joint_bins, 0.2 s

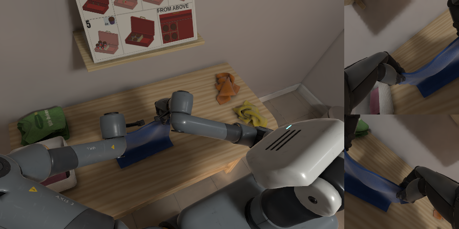R joints 31 29 -46 118 18 -97 61, 523 -54 968, -11 0 -99, 99 -1 -11, 0, tips 17 37 124, 24 51 125, 6 51 126, -13 48 121. L joints 104 68 -126 127 44 -46 101, 531 142 969, -10 -1 -99, -99 1 10, 0, tips 15 -45 123, 24 -54 126, 6 -54 127, -13 -47 121. Torso joints 709. Base. Camera 66 227 1757, 48 -34 -81, -46 -88 10

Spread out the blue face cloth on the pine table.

130 126 127 112 129 141 125 0 128 128 128 128 128 128 128 128 128 128 128 128 114 119 137 111 129 130 123 0 128 128 128 128 128 128 128 128 128 128 128 128 128 128 128 128
